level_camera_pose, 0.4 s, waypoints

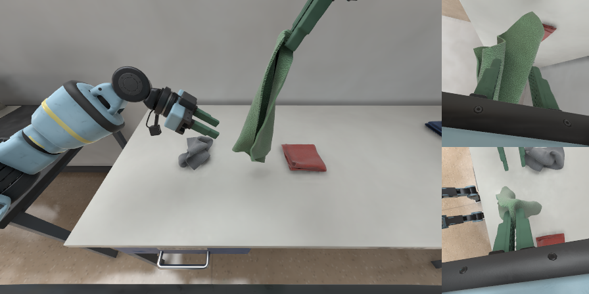R 128 60 323, -43 90 0, -1 0 100, 4. L -19 263 330, 82 57 1, 0 -1 100, 41. Base. Head 0 46. Camera 1318, 0 72 70, 100 0 0
R532515331457590500499500600004 L495566332582557501500499600041 B500500500 E500500

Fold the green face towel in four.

R532515331458591499498500600003 L495565332582557501500499600050
